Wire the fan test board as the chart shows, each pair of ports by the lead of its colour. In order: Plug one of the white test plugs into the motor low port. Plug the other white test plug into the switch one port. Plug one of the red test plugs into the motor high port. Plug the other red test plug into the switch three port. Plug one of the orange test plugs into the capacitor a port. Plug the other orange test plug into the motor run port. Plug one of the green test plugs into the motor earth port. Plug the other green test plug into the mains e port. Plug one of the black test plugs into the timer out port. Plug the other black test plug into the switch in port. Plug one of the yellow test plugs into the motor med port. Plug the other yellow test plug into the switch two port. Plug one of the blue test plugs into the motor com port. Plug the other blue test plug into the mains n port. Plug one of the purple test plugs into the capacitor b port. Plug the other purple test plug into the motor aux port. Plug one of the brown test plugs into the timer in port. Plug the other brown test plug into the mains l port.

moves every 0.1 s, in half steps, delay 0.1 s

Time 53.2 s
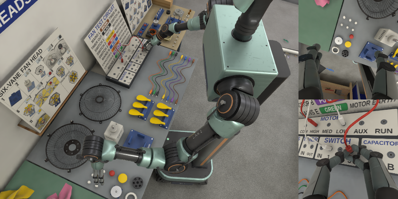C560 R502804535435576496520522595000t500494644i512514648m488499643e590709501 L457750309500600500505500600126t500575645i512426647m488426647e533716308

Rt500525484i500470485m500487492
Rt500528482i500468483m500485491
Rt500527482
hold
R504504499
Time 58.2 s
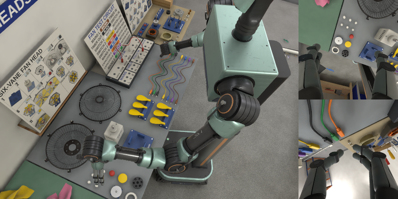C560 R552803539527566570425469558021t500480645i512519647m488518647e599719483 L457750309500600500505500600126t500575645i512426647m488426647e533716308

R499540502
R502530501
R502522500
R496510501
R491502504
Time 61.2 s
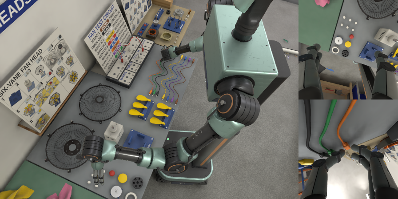C560 R549814540517565574417469546012t500485646i512514647m488514647e596722479 L457750309500600500505500600126t500575645i512426647m488426647e533716308

Rt500506500i500494500m500494500
R502500500t500501500i500499500m500494500
Ri500499499m500494500
Rt500509496i500492496m500495497
Rt500522489i500482492m500487493
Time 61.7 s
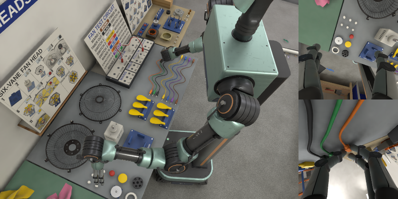C560 R549815540517565574417469546004t500488646i512513647m488506647e595723478 L457750309500600500505500600126t500575645i512426647m488426647e533716308

Rt500531481i500473487m500480488
R502498500t500531479i500470484m500481488
Rt500528482i500468483m500485491
Ri500467482
R502488500t500526483
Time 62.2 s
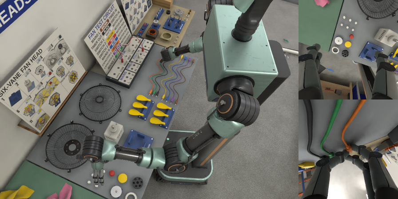C560 R549815540517565574417469546000t500494644i512514648m488497642e595723478 L457750309500600500505500600126t500575645i512426647m488426647e533716308

R500470500
R492448502497504505500
R481428505491510513500
R467422510480520528500
R458430512465532543500
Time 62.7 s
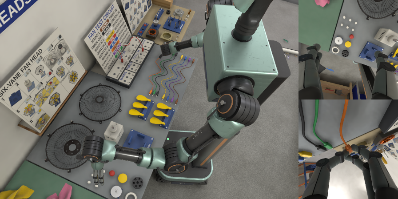C560 R546803540516569570422466552000t500494644i512514648m488497642e600719484 L457750309500600500505500600126t500575645i512426647m488426647e533716308

R451442512456540554500
R447450511452542557500
R445454511452544557500
R443458512452544557500t500526484i500466481
R443462512451546559500
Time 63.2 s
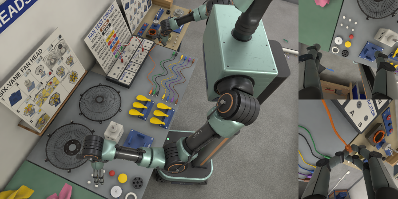C560 R531790543492594533469466589000t500494644i512514648m488497642e600688515 L457750310500600500505500600126t500575645i512426647m488426647e533716308

R445466511451546561500
R453472511457540554500
R465480510467532543500
R475486508475526533500
R481490505478522530500
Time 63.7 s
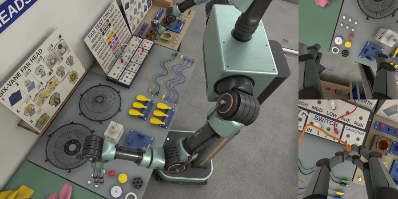C560 R519785544460591510507492599000t500494644i512514648m488497642e596674522 L457750310500600500505500600126t500575645i512426647m488426647e533716308

R479494505477522530500
R473502507477522530500
R468510506475524533500
R468518504478522530500
R474546504488512517500
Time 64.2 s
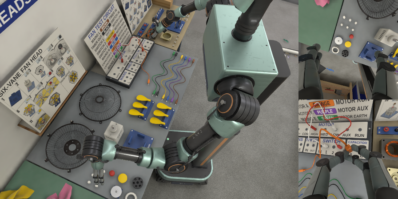C560 R512786546438579502526517595000t500494644i512514648m488497642e599683518 L457750310500600500505500600126t500575645i512426647m488426647e533716308

R480570501496504507500t500525485i500465480
R489568497
R497546497
R503522497
hold
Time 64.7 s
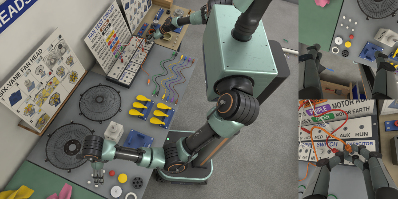C560 R507800547434575501528523593000t500494644i512514648m488497642e592704506 L457750310500600500505500600126t500575645i512426647m488426647e533716308

R504498499
hold
hold
hold
hold
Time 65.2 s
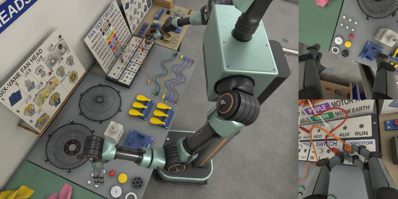C560 R507800547434575502528522593000t500494644i512514648m488497642e592704505 L457750309500600500505500600126t500575645i512426647m488426647e533716308

hold
R503496497
Ri500465478
hold
hold
